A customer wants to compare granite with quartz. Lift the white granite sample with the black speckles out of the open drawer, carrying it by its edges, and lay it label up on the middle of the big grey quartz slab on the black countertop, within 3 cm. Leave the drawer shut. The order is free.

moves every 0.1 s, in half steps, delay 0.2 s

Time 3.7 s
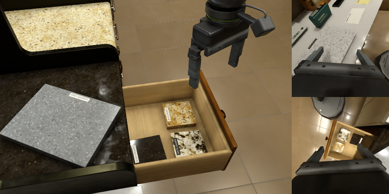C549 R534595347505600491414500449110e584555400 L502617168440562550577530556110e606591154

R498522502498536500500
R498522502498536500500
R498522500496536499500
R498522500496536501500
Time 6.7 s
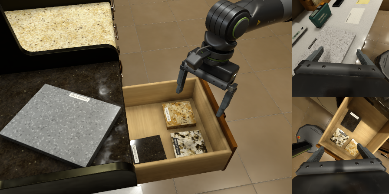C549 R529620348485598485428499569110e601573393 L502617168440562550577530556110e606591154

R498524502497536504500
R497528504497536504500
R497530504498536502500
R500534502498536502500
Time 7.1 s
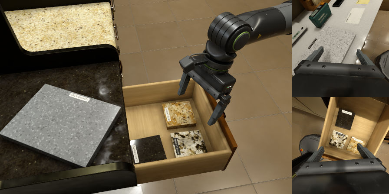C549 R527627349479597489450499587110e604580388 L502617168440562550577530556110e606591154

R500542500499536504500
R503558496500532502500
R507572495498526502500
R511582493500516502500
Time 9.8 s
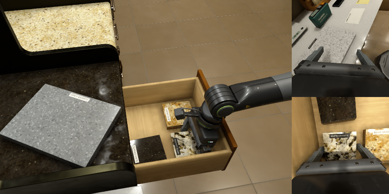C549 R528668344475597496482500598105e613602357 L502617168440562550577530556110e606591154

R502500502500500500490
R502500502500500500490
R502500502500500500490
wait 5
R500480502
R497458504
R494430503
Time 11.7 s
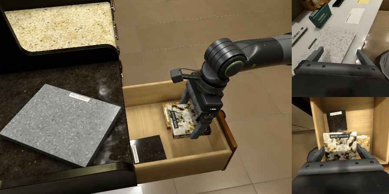C549 R522630346475597496482500598100e600589378 L502617168440562550577530556110e606591154

R443418488
R433428487
R421440487
R413458488
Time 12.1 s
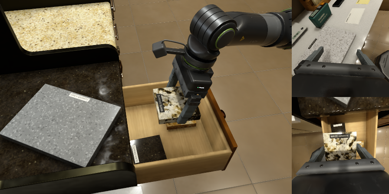C549 R510612344475597496482500598100e581584379 L501617168440562550577530556110e606591154

R409476489500500502500
R407490489
R404498491
R404500493
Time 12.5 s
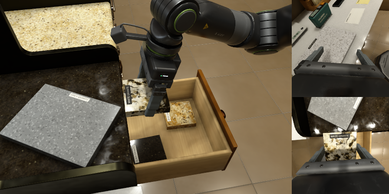C549 R489605342475597495482500598100e562584369 L501617168440562550577530556110e607591154

R404502493
R404506491
R409510489
R417514488
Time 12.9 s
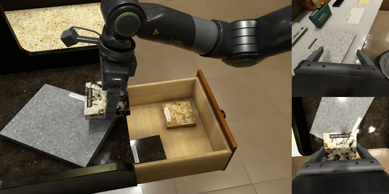C549 R467607340475597495482500598100e545580356 L501617168440562550577530556110e607591154

R427516490
R448514493
R469510494
R486504498
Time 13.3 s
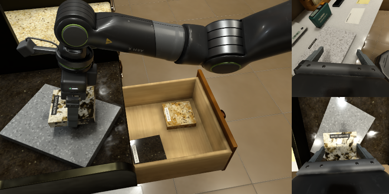C549 R449611337475597495482501598100e534572346 L501617168440562550577530556110e607591154

R496498499
hold
R502496500
hold
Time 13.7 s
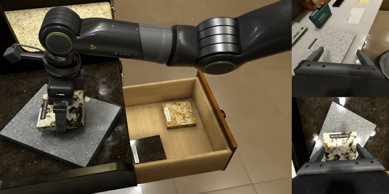C549 R445612337475597495482500598100e532571344 L502617168440562550577530556110e607591154

hold
R496508499
R490524497
R492526497
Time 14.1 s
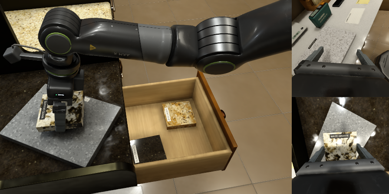C549 R445613337475597495482500598100e531571343 L502617168440562550577530556110e607591154

R496520499500500500510
R502508500
hold
hold
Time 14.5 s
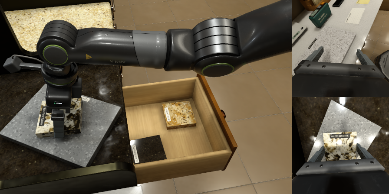C549 R442619337475597495482500598101e530570341 L501617168440562550577530556110e607591154

hold
hold
R502500500
hold
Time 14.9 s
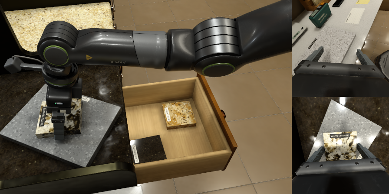C549 R443619336475597495482500598110e530570341 L502617168440562550577530556110e607591154

hold
hold
R516482502
R531466506500500502460
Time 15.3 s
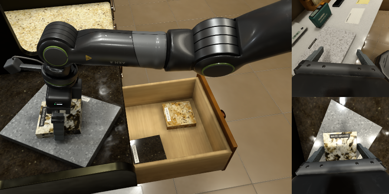C549 R442619336475597495482500598110e530570341 L502617168440562550577530556110e607591154

R551452513500500502460
R570446520500502502460
R583460526499502504460
R593480531497500506460
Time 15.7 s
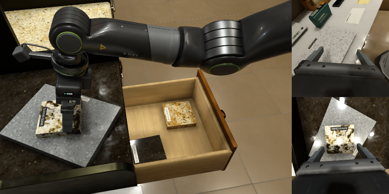C549 R453609339473596496483500599093e538576350 L502617168440562550577530556110e607591154

R596494536497498508460
R595504539499500508460
R595512539497500508460
R594516537497500508467
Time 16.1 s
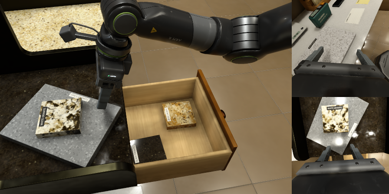C549 R473607346467594495483499599049e557582367 L502617168440562550577530556110e607591154

R594520537499500508500
R594524537499500508500
R592530535497500510500
R588534534497500510500
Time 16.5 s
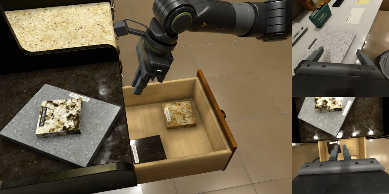C549 R494612354461592494483499598016e581578386 L502617168440562550577530556110e607591154

R588534534497500508500
R588534532499500508500
R588536532499500508500
R588536534499500508500
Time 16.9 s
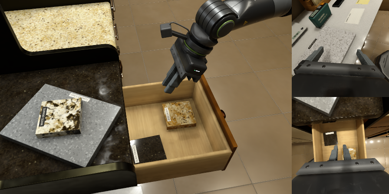C549 R514620362455589492483500599016e604565398 L502616168440562550577530556110e606591154

R590536535499500508500
R590534535499498508500
R590528535499498510500
R590524535499500510500
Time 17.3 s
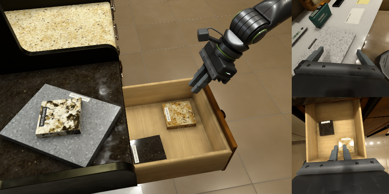C549 R533628370450586491482500598016e622552402 L502616168440562550577530556110e606591154

R586530532499500508500
R575542529499500506500
R546562518499500504500
R517574508
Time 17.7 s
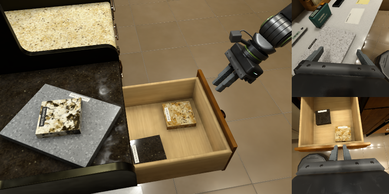C549 R552636377444582490482500598016e637545400 L502616168440562550577530556110e606591154

R502564500
R499546496500500500500
R500522498
R502504500
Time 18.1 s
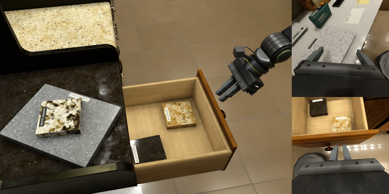C549 R554650378443582490482500598016e643561390 L501617168440562550577530556110e606591154

hold
hold
R484498498
R466498495
R453498491
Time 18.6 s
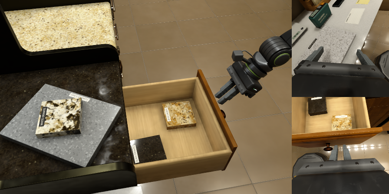C549 R553651378444582490482500598016e642563390 L502616168440562550577530556110e606591154

R437498489500500502500
R415498484499500506500
R403496483499500506500
R400496482499500506500
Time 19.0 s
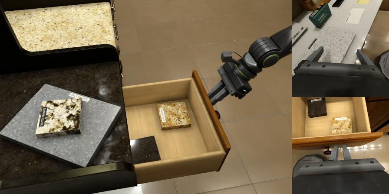C549 R542651376443582490482500598016e634570389 L502616168440562550577530556110e606591154

R400496480
R402496480499500506500
R402496480
R404496481499500506500
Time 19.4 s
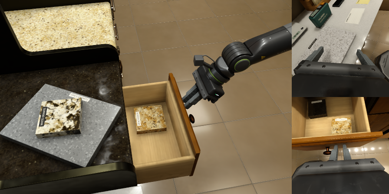C549 R520651372441580490483500598016e618582384 L501617168440562550577530556110e606591154

R404496481499500506500
R403496483499500506500
R405496483
R421496485499500504500
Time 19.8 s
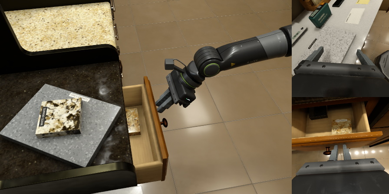C549 R499651368439578489482500598016e601590377 L502616168440562550577530556110e606591154

R441496488
R459498492
R467498493500500502500
R471498494
